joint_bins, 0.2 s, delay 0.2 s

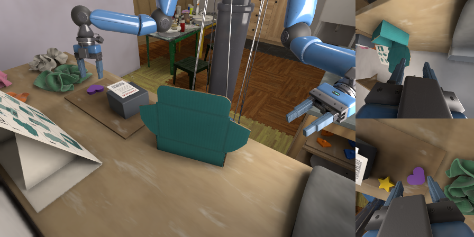R joints 47 10 95 11 -98 -58, 421 -511 868, 20 4 -98, 21 -98 0, 66. L joints 29 8 91 59 -86 103, 572 263 938, 55 -67 -50, 78 63 0, 48. Torso joints 731. Base. Camera 1056 85 1286, -73 -24 -64, -32 95 1

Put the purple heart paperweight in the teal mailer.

128 128 115 128 140 125 240 128 128 128 128 128 128 131 128 128 128 128
